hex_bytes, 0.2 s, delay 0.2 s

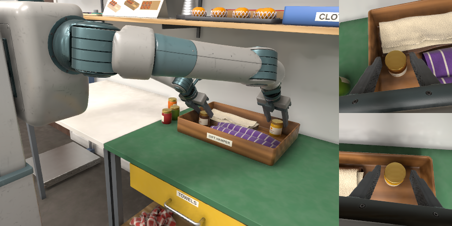R 509 455 1106, 41 82 40, 70 0 -72, 69. L 184 456 1199, 47 71 52, 74 0 -67, 66. Base. Camera 529, 1 36 93, 100 -3 0

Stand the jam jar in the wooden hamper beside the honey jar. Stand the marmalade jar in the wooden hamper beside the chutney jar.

81A7FB79480080080076082C8027A98008008007C1800800800
